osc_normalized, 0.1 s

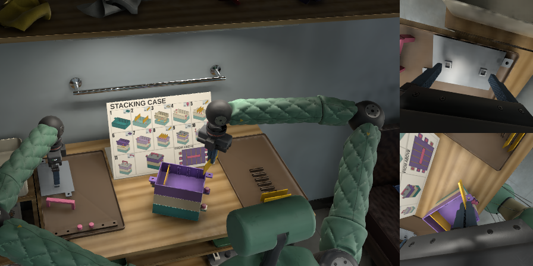R 607 -40 223, 0 -1 -100, -71 -70 1, 2. L 831 488 46, 0 0 -100, 100 3 0, 109. Camera -627 538 1455, 71 -30 -64, -30 -95 11

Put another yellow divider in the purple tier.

[0.012, 0.162, 0.034, 0.005, -0.003, 0.123, 1.00, 0.000, 0.001, -0.001, 0.000, 0.000, 0.000, -0.98]
